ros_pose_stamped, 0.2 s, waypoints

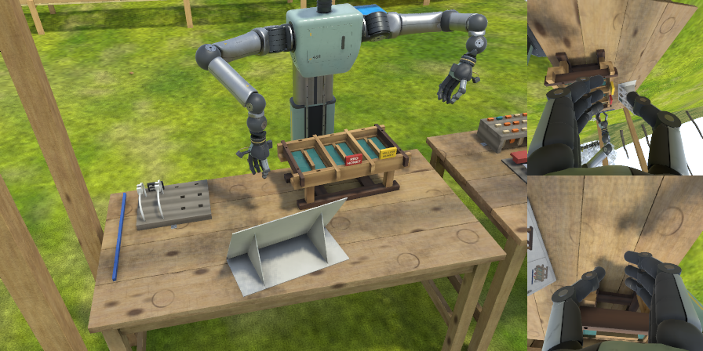R 473 -386 185, -1 2 -100, -95 -31 1, 28, tips 0 -24 145, 23 22 146, 0 22 147, -23 22 147. L 451 412 383, 29 -50 -82, 95 8 29, 34, tips 0 27 145, 23 -25 147, 0 -25 147, -23 -25 147. Base. Camera 1954 -604 1251, -80 12 -59, 19 98 -6
right_pose: {position: {x: 0.4735, y: -0.3860, z: 0.1850}, orientation: {x: -0.811, y: 0.585, z: 0.011, w: 0.002}}
right_gripper: {position: 0.0285}
right_thumb: {thumb_x: 0.0000, thumb_y: -0.0240, thumb_z: 0.1453}
right_index: {index_x: 0.0230, index_y: 0.0219, index_z: 0.1464}
right_middle: {middle_x: 0.0000, middle_y: 0.0221, middle_z: 0.1470}
right_ring: {ring_x: -0.0230, ring_y: 0.0221, ring_z: 0.1468}
left_pose: {position: {x: 0.4507, y: 0.4122, z: 0.3832}, orientation: {x: 0.675, y: 0.673, z: -0.079, w: 0.293}}
left_gripper: {position: 0.0338}
left_thumb: {thumb_x: 0.0000, thumb_y: 0.0266, thumb_z: 0.1448}
left_index: {index_x: 0.0230, index_y: -0.0251, index_z: 0.1467}
left_middle: {middle_x: 0.0000, middle_y: -0.0250, middle_z: 0.1469}
left_ring: {ring_x: -0.0230, ring_y: -0.0250, ring_z: 0.1470}
base: {forward: 0.0000, left: 0.0000, turn_left: 0.000}

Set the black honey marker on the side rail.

right_pose: {position: {x: 0.4733, y: -0.3971, z: 0.1514}, orientation: {x: -0.813, y: 0.582, z: 0.006, w: 0.000}}
right_gripper: {position: 0.0288}
right_index: {index_x: 0.0230, index_y: 0.0214, index_z: 0.1463}
right_middle: {middle_x: 0.0000, middle_y: 0.0223, middle_z: 0.1469}
right_ring: {ring_x: -0.0230, ring_y: 0.0222, ring_z: 0.1468}
left_pose: {position: {x: 0.4516, y: 0.4133, z: 0.3827}, orientation: {x: 0.673, y: 0.675, z: -0.079, w: 0.292}}
left_gripper: {position: 0.0343}
left_thumb: {thumb_x: 0.0000, thumb_y: 0.0265, thumb_z: 0.1447}
left_index: {index_x: 0.0230, index_y: -0.0245, index_z: 0.1467}
left_middle: {middle_x: 0.0000, middle_y: -0.0244, middle_z: 0.1467}
left_ring: {ring_x: -0.0230, ring_y: -0.0244, ring_z: 0.1469}
base: {forward: 0.0008, left: -0.0003, turn_left: 0.000}
